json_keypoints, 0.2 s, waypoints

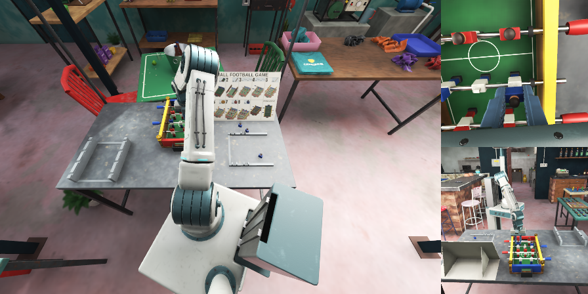R 394 -470 106, 0 0 -100, -91 -42 0, 22. Base. Head -67 56. Camera -49 84 811, 22 -51 -83, -92 -39 0
{"arm": {"points": [393.5, -469.7, 225.9, 412.7, -460.8, 105.9, 374.3, -478.7, 105.9]}, "base": [0.0, 0.0, 0.000], "head": [-1.174, 0.979]}

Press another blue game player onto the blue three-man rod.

{"arm": {"points": [393.5, -470.1, 221.5, 407.7, -463.4, 101.5, 379.3, -476.6, 101.5]}, "base": [0.0, -0.1, 0.000], "head": [-1.173, 0.978]}
